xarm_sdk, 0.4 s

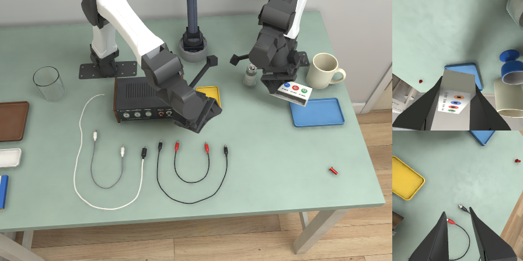R 346 36 145, 0 52 -86, 61 68 41, 38. L 251 228 110, 28 37 -88, -86 50 -7, 47. Camera 926 -44 998, -51 3 -86, 7 100 -1
right.set_servo_cartesian([345.6, 36.2, 145.1, 154.4, -18.5, 146.8])
right.set_gripper_position(435)
left.set_servo_cartesian([250.8, 228.5, 109.6, -175.8, 27.6, -118.1])
left.set_gripper_position(534)

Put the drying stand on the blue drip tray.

right.set_servo_cartesian([337.0, 17.3, 147.6, 149.2, -4.1, 149.0])
right.set_gripper_position(434)
left.set_servo_cartesian([263.1, 289.0, 97.8, -178.1, 26.5, -103.8])
left.set_gripper_position(493)
